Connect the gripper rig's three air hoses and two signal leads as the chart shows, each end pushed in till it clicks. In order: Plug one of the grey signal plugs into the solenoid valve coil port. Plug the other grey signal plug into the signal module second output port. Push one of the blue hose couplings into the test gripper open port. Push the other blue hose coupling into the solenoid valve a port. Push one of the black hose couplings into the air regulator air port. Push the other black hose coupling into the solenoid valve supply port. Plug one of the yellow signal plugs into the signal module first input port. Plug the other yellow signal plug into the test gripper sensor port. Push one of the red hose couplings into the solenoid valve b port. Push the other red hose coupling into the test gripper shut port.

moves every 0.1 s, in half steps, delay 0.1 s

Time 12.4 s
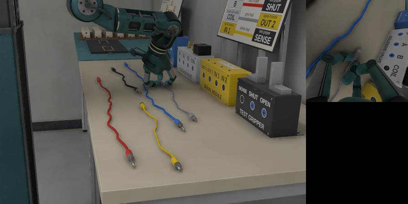C517 R513576565519575563583454530022t500483645i481489599m484509652e456509511

R497506499m498501502
R497506499499500503500m497502503
Rt500501498m496503503
Rt500500499m494503503
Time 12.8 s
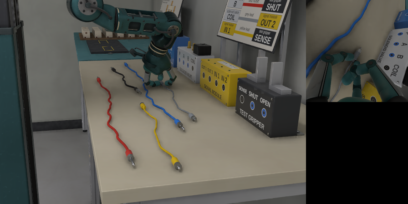C517 R513576564519575564583454530021t500483645i481489599m485509652e457509511

Rt500500501m492504503
Rt500500501m491505503
Rt500500501m489506504
hold
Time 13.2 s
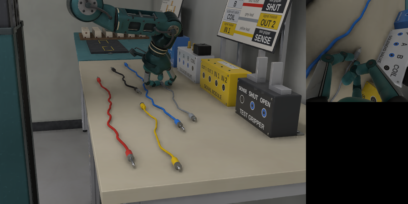C517 R513576564519575564583454530022t500483645i481489599m484509652e457509511

Rm489506504
hold
hold
Rt500507502m491505503
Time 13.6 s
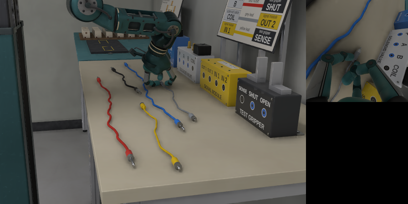C517 R512576564518575564583454530022t500483645i481489599m483510652e456509511

Rt500508501
Rt500509500
Rt500511497
Rt500512496
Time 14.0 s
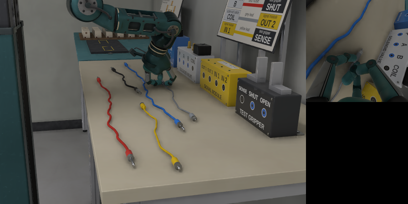C517 R512576565518575564583454530017t500491646i481489599m483510652e456509511

Rt500514493
Rt500513493
Rt500505497
Rt500499501
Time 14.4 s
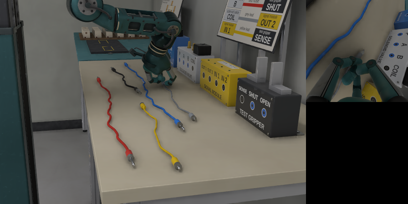C517 R512576565518575564583454530016t500508639i481489599m483510652e457509511

Rt500496503
Rt500497502
hold
Rt500495503m492504503
Rt500492502m493504503
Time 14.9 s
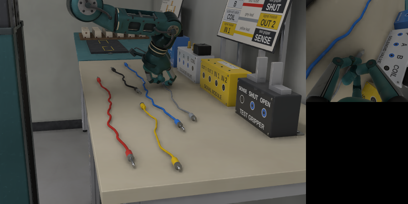C517 R512576565518575564583454530014t500505641i481489599m483510652e457509511

hold
Rt500492501m494503503
Rt500492501
Rt500492501m495503503
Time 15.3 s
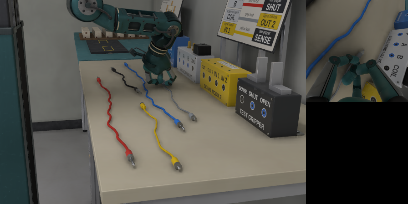C517 R512576565518575564583454530013t500496644i481489599m483510652e457509511

Rt500492501
Rt500492501m495503503
hold
Rm494504503
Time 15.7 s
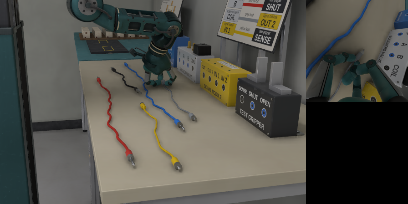C517 R513576564519575564583454530020t500486645i481489599m484509652e457509511

Rm493504503
Rm492505503
hold
R497502499m491505504
R500486500
R501472497m491505503
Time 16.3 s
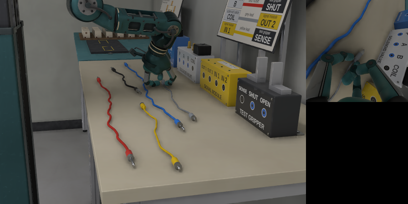C517 R512576564518575564583454530023t500483645i481489599m483510652e456509511

R501472483500508500500m499501500
R498484468500514500500m505497498
R499490462501516502500m507496497
R499492465501514502500
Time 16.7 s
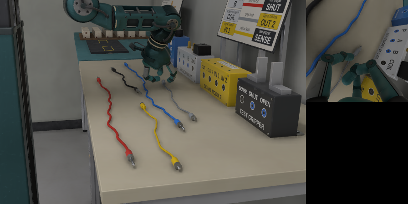C517 R513571561521575562585455526027t500483645i481489599m477513655e453510510

R499496477500510500500
hold
hold
hold
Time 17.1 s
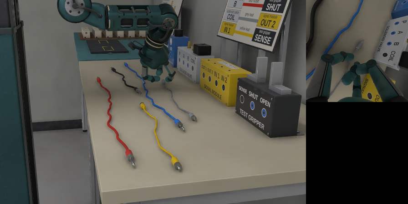C517 R513570556526575561587455519023t500483645i481489599m482510652e450510508

hold
R503502512500496500500
R506506527500492500500
R508508535499490498500
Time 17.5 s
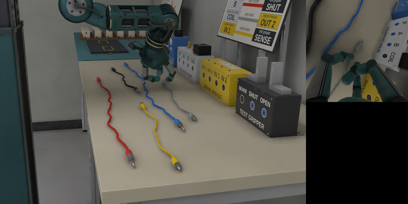C517 R513571558524575561587455521023t500483645i481489599m482510652e450510509

R510510537501490497500
R505514530502494499500
R500520519
R499518510
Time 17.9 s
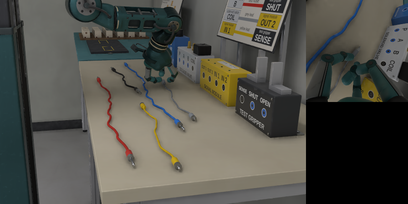C517 R514573565522575563585454526023t500483645i481489599m482510652e455510511

R501514504
R500510500
R500508500
Rm501500500
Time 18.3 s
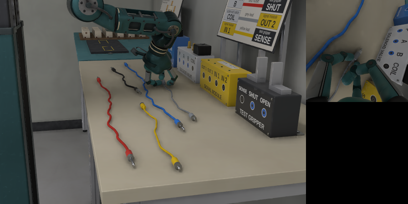C517 R514576565522575563585454526023t500483645i481489599m483510652e457509511

Rm500500501
Rm500500502
hold
Rt500508501m499501501
Rm505497500
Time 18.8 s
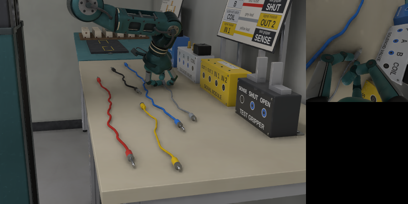C517 R514576565522575563585453525022t500483645i481489599m484509653e457509511

Rt500508501m511494495
Rt500510498
Rt500512495m508496495
Rt500512494
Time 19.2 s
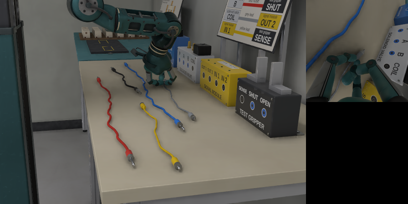C517 R514577565522575563585454526012t500491647i481489599m490506651e457509511

hold
Rt500509495m508495496
hold
hold
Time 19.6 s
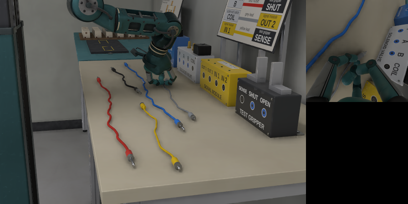C517 R514577566522575563585454526011t500493647i481489599m488507651e457509511

hold
R501494502
R499486503
R498474501
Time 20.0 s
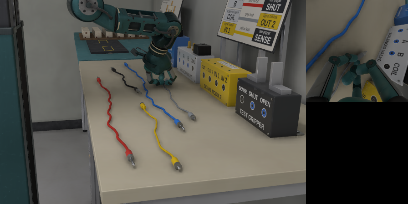C517 R514576566522575563585454526011t500493648i481489599m488507651e457509511

R500466500
R501456504500512500500
R500448507500526500500
R498446511500536500500
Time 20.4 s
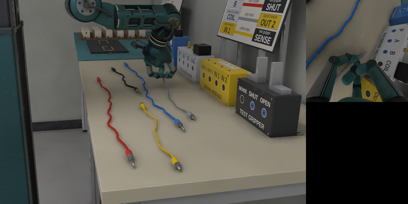C517 R514569566524575562586454523011t500493648i481489599m488507651e455510510

R498450516502542499500
R498462518502544499500
R498476518502546499500
R499490520500546500500
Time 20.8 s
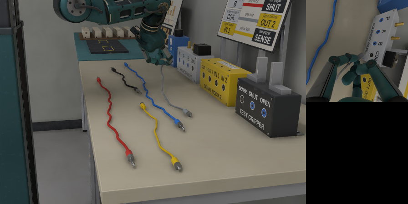C517 R514559569541575552588454497011t500493648i481489599m488507651e448510508

R498500518501546502500
R498504518501546502500
R499506517500544500500
R498510516499544503500
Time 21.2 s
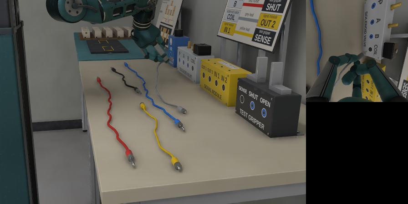C517 R514558572556575534582454466011t500493648i481489599m488507651e445510505

R497512514501544504500
R499512513499542506500
R502514511497540509500
R507522507498526508500
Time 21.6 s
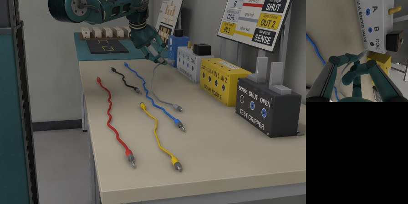C517 R514560575562577514568455442011t500493648i481489599m488507651e447510507

R512528504499510503500
R510524501
R504512499
R500504500501500502500
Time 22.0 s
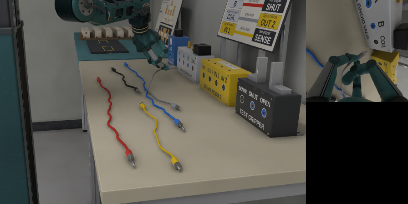C517 R516565576561579505562457435011t500493648i481489599m488507651e450510510

hold
hold
hold
hold
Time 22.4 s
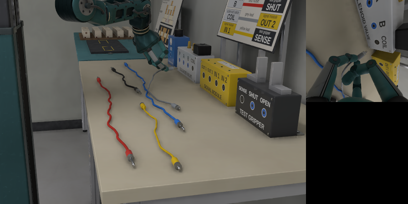C517 R516566576560580506562457435011t500493648i481489599m488507651e450510510

R511500502
R524500504
R529500505499500503500
R533502507
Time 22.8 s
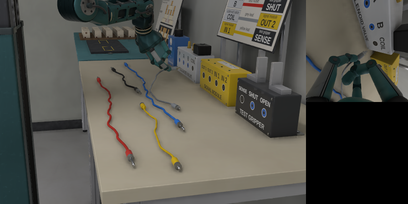C517 R519566576560580506563457435011t500493648i481489599m488507651e452510512

R536502508499500503500
R537500505499500503500
R529500505
R522500505
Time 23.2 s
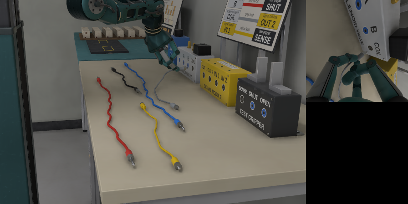C517 R527566578558581505563459435011t500493648i481489599m488507651e457509516

R517498504
R513500501
R511500502
R509500503
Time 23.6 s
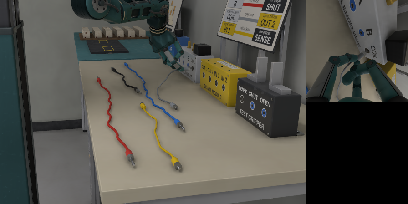C517 R530566579558581505564459435011t500493648i481489599m488507651e460508519

R509498503
R511498502
R511498502
R512498504
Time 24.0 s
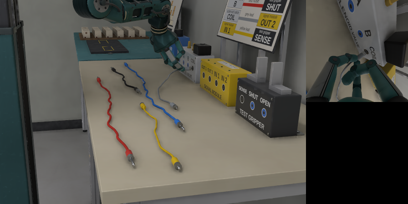C517 R531566579558581505564459435012t500493648i481489599m488507651e461508520

hold
hold
hold
R515498505501500494500
R520496506502500492500
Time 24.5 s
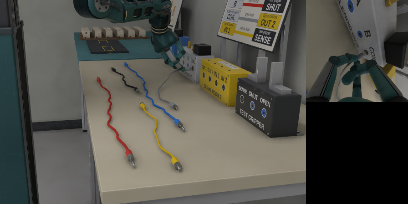C517 R531566579558582505564459435012t500493648i481489599m488507651e461508520

R526494507502498492500
R529494508502498492500
R532496508503500493500
R530498506
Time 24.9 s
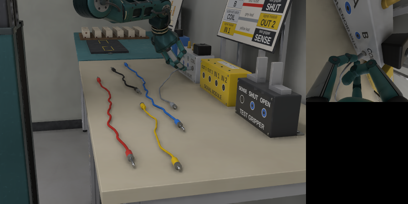C517 R533566579560580506563457435012t500493648i481489599m488507651e462508520

R532496508
R529496508
R518498505501500497500
R506500501501500502500
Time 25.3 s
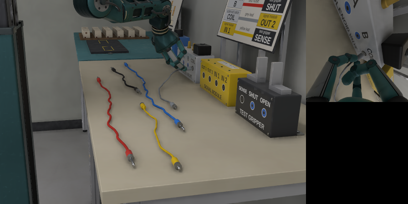C517 R533566579560580506563457435012t500493647i481489599m487507651e462508520

R497500499499500503500
R491502497498500504500
R491502497
hold
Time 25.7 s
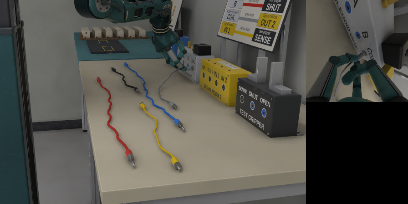C517 R533566579559581505564458435012t500494647i481489599m488507651e461508520

hold
Rt500494499m495503500
Rt500492501
Rt500492501m495503499
